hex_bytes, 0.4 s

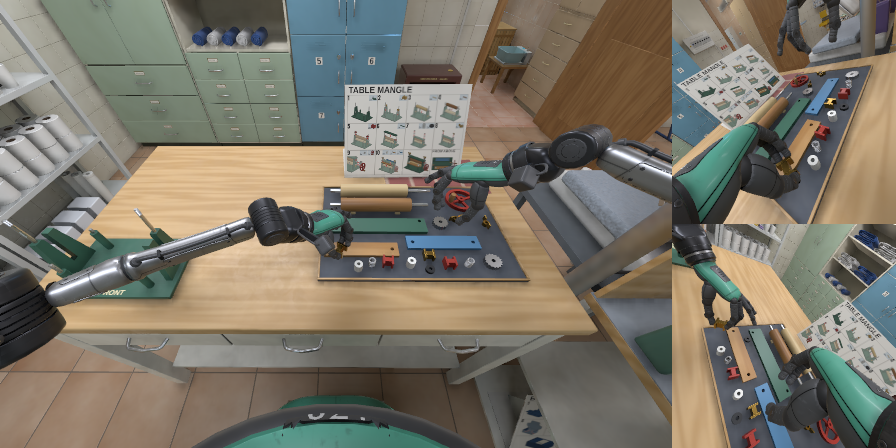R 242 377 367, -7 100 -5, -63 -1 78, 38, tips 20 20 125, 21 73 125, 4 73 125, -15 134 108, -39 124 85. L 9 479 344, 25 97 -2, -59 13 -80, 22, tips 21 -29 125, 22 -68 125, 4 -66 124, -16 -134 108, -39 -123 85. Base. Head 0 46. Camera 579, 0 75 66, 100 0 0

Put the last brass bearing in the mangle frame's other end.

78A8329B085688F4A69B6800800800800800800800800800800800800800800800800800800800800800EAC800800800800800800800800800800800800800800800800800800800800
